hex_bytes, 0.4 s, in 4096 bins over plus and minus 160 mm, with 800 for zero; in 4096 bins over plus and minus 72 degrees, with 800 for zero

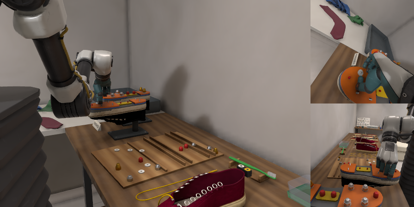R -248 267 1099, 0 100 0, -30 0 95, 18, tips 17 24 107, 17 69 108, 6 44 72, -10 40 62, -22 39 56. Base. Camera 418, 0 24 97, 100 1 0

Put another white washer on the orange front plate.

8047FE785800800800D198008008008008008008008008008018088197FF7FF811800800800
